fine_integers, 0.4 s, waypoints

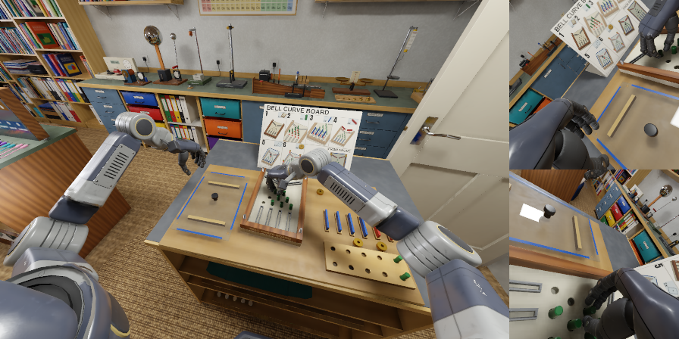R 594 35 55, 6 -1 -100, 56 83 2, 15, tips 15 32 124, 24 61 126, 6 62 125, -10 41 57, -22 41 51. L 551 334 151, 0 0 -100, -91 42 0, 39, tips 15 -20 124, 21 -74 125, 4 -74 125, -12 -74 122, -28 -76 109. Base. Camera 117 19 563, 74 16 -65, 21 -98 0
59377,3506,5532,9108,29442,99,1478,1518,3174,12413,2425,6073,12553,648,6230,12529,-1014,4109,5690,-2186,4111,5100,55072,33360,15118,-16861,26506,14,3934,1525,-1966,12413,2094,-7376,12507,410,-7424,12501,-1237,-7429,12168,-2754,-7623,10933,0,0,0

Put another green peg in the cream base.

59292,3562,5659,9107,29443,100,2490,1520,2717,12405,2423,6690,12558,648,6630,12529,-1014,4009,6390,-2103,3863,5854,55067,33344,15125,-16858,26502,23,3955,1484,-1944,12364,2091,-7396,12510,411,-7395,12544,-1240,-7414,12168,-2752,-7680,10927,-14,-6,0
